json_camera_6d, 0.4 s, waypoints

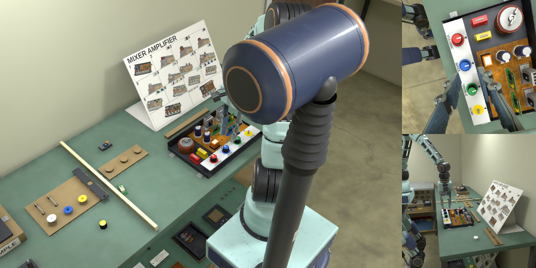R 96 -6 1396, -11 78 61, -71 -49 50, 36. Base. Camera 1904, 1 -73 -68
{"arm": {"position": [0.096, -0.006, 1.396], "rotation": [-0.692, 0.380, -0.614, -0.714, -0.489, 0.501], "gripper": 0.036}, "base": [0.000, 0.000, 0.000]}

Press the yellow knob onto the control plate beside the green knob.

{"arm": {"position": [-0.019, 0.056, 1.328], "rotation": [-0.719, 0.394, -0.572, -0.690, -0.503, 0.521], "gripper": 0.036}, "base": [0.000, 0.000, 0.000]}
